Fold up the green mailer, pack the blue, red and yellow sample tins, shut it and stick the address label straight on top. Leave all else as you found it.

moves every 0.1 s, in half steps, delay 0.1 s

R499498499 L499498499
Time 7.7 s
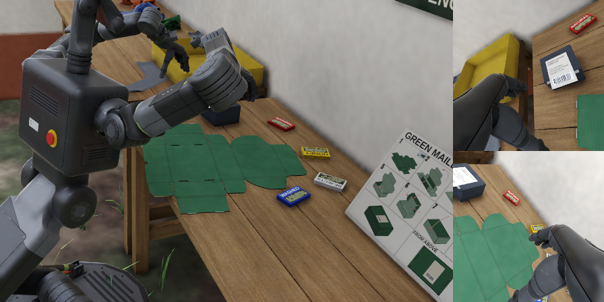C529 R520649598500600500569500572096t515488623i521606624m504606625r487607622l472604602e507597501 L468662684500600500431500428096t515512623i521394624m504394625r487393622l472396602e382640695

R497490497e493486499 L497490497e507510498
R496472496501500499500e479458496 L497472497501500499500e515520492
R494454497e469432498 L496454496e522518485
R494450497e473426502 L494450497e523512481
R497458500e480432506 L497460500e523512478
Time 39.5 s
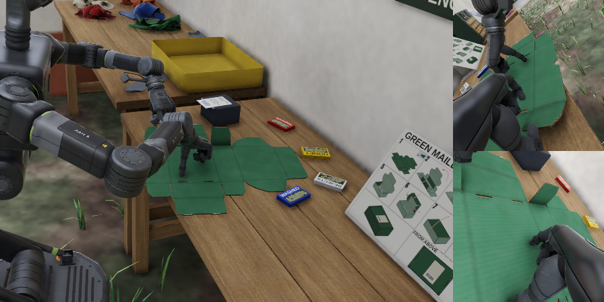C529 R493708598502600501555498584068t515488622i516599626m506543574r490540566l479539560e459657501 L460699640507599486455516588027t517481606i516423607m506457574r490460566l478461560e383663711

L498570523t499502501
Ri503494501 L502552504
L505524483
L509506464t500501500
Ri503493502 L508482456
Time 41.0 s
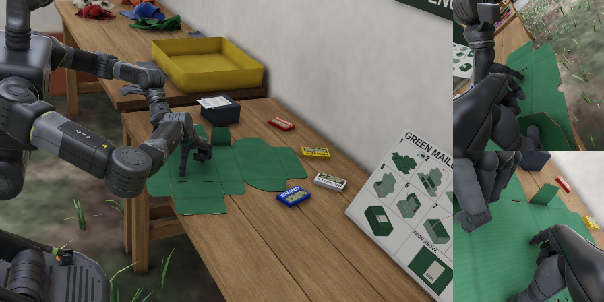C529 R493708598502600501554498584068t515488622i516599625m506543574r490540566l479539560e459657501 L465703613507599486454516588029t516484607i516423607m506457574r490460566l478461560e402671699

Ri502492502 L504528484t499499500
hold
hold
hold
hold
R494502495497502503500t501514503i500491501e500492497 L499456510t499506506i499495506
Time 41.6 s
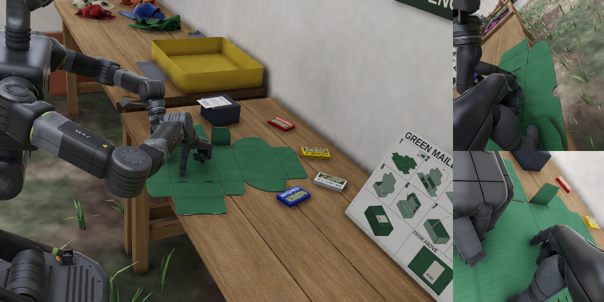C529 R493708598502600501554498584068t515488622i516599626m506543574r490540566l479539560e459657501 L465708610507599486454516588028t515483607i516423607m506457574r490460566l478461560e402673697

R494476492t501517501i500488497e503478494 L499414518t499513513i499490514
R495450490499502501500t500517496i499488496 L505394521500496500500t499517516i499486516
R500434489t500512490i499492489 L509410517503490503500t500517511i500485511
R501434487t500512484i500491484 L527440512504480504500t500514505i500488505
R507442484501498499500t500505490i501493488 L551468510507470507500t503512500i501488499
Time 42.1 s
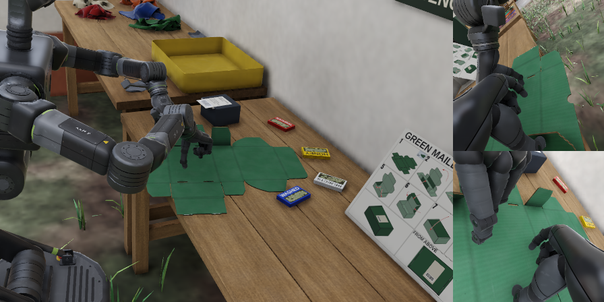C529 R493699596500600500555500583039t515509618i515583618m506543574r490540566l479539560e459651499 L467689615507599487450514585058t514503624i515404625m506457574r490460566l478461560e406663700

R520460475503492500500t500505492i500497493 L564488508509464508500t501507499
R533476465504488498500t500504498i500498501r500500499l500500499 L567492508510462510500t500504499
R541486459506484497500t501512497i501491499m500500497r500500497l500500498 L564494508510462510500
R544492456506480497500t500501500i500499499m500501500r500501500l500500499 L560500507510464507500
R547496453507478498500t500504499i501495497m500500498r500501499l500501499 L544524506507472504500
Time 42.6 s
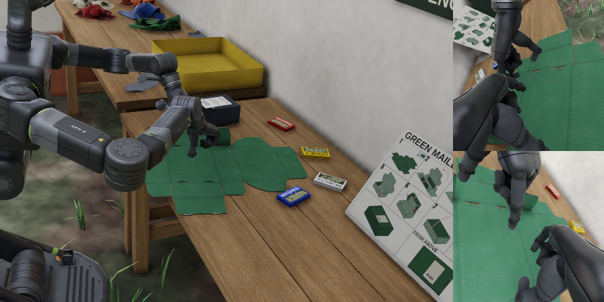C529 R500691589502600503548496588022t516521607i516573609m506543573r490540565l479539559e457649493 L483687617501600496425504566072t515512623i516394623m506457574r490460566l478461560e416659692

R548500452507478498500t500495499i500505499m500500502r500500502l500500501 L530554503506482503500
R549502453508478497500m500500501r500500501 L513586504
R551502452507478496500 L503598500e486540495
R551504452506478497500t500498500 L496584502
R550502456506478497500 L497552500
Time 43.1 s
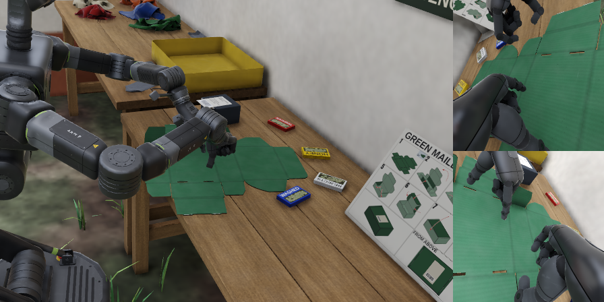C529 R513691577503599510530489595028t516517607i516577607m506544574r490540566l478539560e456652491 L489704618500600500418500558072t515512623i516394623m506457574r490460566l478461560e416666689

R547510462506480497500 L499532501
R543518466504484496500 L497528500
R539530476503488497500 L496526502
R539540485501490499500 Lt500497501
R535552495 L496526504500498503500t501496501
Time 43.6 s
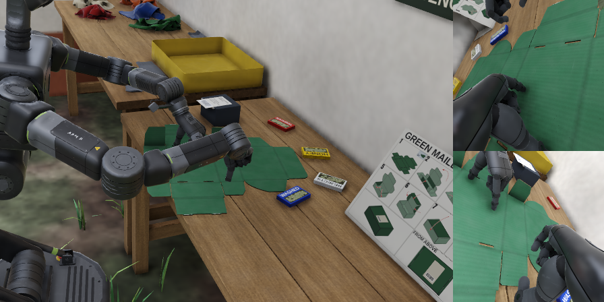C529 R524696568503599515516484598029t516516607i516577607m506544574r490540566l478539560e458656498 L489708617501600500418501558074t514515622i515395623m506457574r490460566l478461560e415668689

R530550500
R517534502e506506520 Lt501495502
Lt502494502
R501500499 Li500500499
Lt502493502i500501500
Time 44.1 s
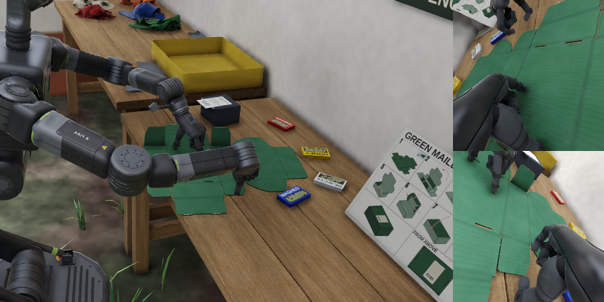C529 R529704568503599515514484598029t516516607i516577607m506544574r490540566l478539560e459657503 L489708618501600499418501557075t514515622i516395623m506457574r490460566l478461560e415668689

Li500503501
Lt502492503i500505502
Lt502491503i500507502
R503498503 Li500509503
L494526503t503490503i500510503
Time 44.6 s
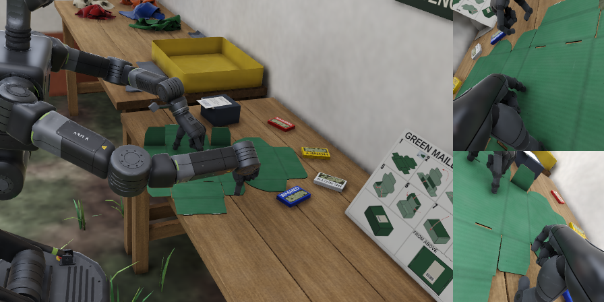C529 R530704568503599515514485598029t516516607i516577607m506544574r490540566l478539560e459657503 L489708617501600499418501557074t514515622i515396624m506457574r490460566l478461560e415668689

Li500512503
Lt503489503i500512503
Lt503488503i500513503
hold
R500502500 Lt503487504
R499520501 Lt503488504
R499538504501498501500 Lt502489503
